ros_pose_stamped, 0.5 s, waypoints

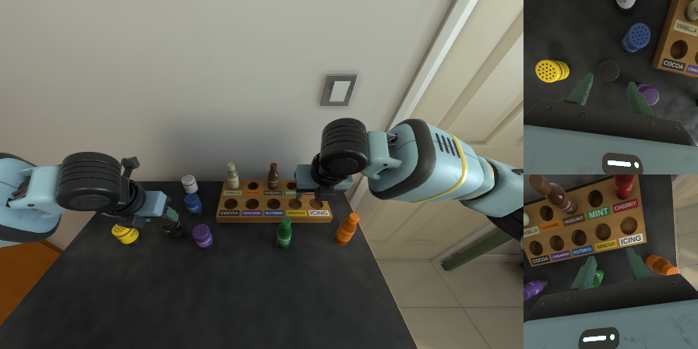R 493 -130 999, 34 1 -94, 0 -100 -1, 54. L 444 263 967, 34 1 -94, 0 -100 0, 61. Base. Head 0 42. Camera 182 0 1352, 74 0 -67, 0 -100 0
right_pose: {position: {x: 0.4926, y: -0.1299, z: 0.9986}, orientation: {x: -0.985, y: -0.002, z: -0.172, w: 0.003}}
right_gripper: {position: 0.0543}
left_pose: {position: {x: 0.4439, y: 0.2634, z: 0.9671}, orientation: {x: -0.985, y: 0.000, z: -0.171, w: 0.003}}
left_gripper: {position: 0.0611}
base: {forward: 0.0000, left: 0.0000, turn_left: 0.000}
head: {pan: 0.002, tilt: 0.733}

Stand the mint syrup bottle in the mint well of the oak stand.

right_pose: {position: {x: 0.4087, y: -0.0696, z: 1.0026}, orientation: {x: -0.985, y: -0.002, z: -0.170, w: 0.004}}
left_pose: {position: {x: 0.4440, y: 0.2634, z: 0.9670}, orientation: {x: -0.985, y: 0.000, z: -0.171, w: 0.003}}
base: {forward: -0.0002, left: 0.0000, turn_left: 0.000}
